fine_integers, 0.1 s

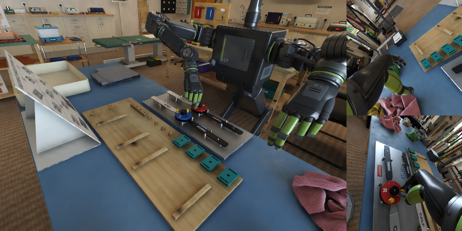R 380 21 60, 4 4 -100, 53 85 5, 1, tips 15 35 124, 16 57 125, 6 45 63, -10 42 56, -22 42 51. L 481 392 181, -1 0 -100, -100 0 1, 71, tips 15 -4 125, 24 -89 125, 6 -90 126, -10 -40 66, -21 -39 60. Base. Camera 906 456 440, -57 -62 -55, -76 65 4
38000,2121,6001,8552,29961,745,72,1468,3512,12384,1597,5668,12536,620,4498,6305,-993,4248,5598,-2181,4157,5068,48066,39247,18054,22232,-22169,-89,7079,1493,-392,12466,2363,-8945,12540,609,-8995,12552,-980,-4019,6614,-2121,-3911,5971,0,0,0

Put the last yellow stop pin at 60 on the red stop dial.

38008,2123,6000,8553,29960,750,26,1468,3451,12386,1597,5718,12534,612,4445,6320,-1005,4273,5592,-2144,4158,5057,48072,39265,18052,22235,-22168,-88,7076,1498,-363,12463,2361,-8964,12539,605,-8933,12547,-986,-3952,6599,-2057,-3910,5934,-3,1,-1
